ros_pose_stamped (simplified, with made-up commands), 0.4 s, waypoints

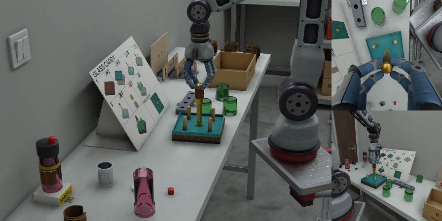R 600 -156 1004, 0 0 -100, -77 64 0, 14, tips 18 -15 147, 18 15 146, -18 15 146, -18 -15 147. Base. Camera 1241 1463 1672, -28 -87 -40, -95 31 -2
pose: {position: {x: 0.6000, y: -0.1555, z: 1.0041}, orientation: {x: -0.422, y: 0.907, z: 0.001, w: 0.001}}
gripper: {position: 0.0145}
thumb: {thumb_x: 0.0184, thumb_y: -0.0151, thumb_z: 0.1465}
index: {index_x: 0.0184, index_y: 0.0154, index_z: 0.1464}
middle: {middle_x: -0.0184, middle_y: 0.0150, middle_z: 0.1464}
ring: {ring_x: -0.0184, ring_y: -0.0152, ring_z: 0.1467}
base: {forward: 0.0000, left: 0.0000, turn_left: 0.000}

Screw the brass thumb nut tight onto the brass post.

pose: {position: {x: 0.6001, y: -0.1556, z: 1.0043}, orientation: {x: -0.416, y: 0.909, z: 0.001, w: 0.001}}
gripper: {position: 0.0102}
thumb: {thumb_x: 0.0184, thumb_y: -0.0116, thumb_z: 0.1465}
index: {index_x: 0.0184, index_y: 0.0124, index_z: 0.1464}
middle: {middle_x: -0.0184, middle_y: 0.0125, middle_z: 0.1464}
ring: {ring_x: -0.0184, ring_y: -0.0117, ring_z: 0.1467}
base: {forward: 0.0001, left: 0.0001, turn_left: 0.000}
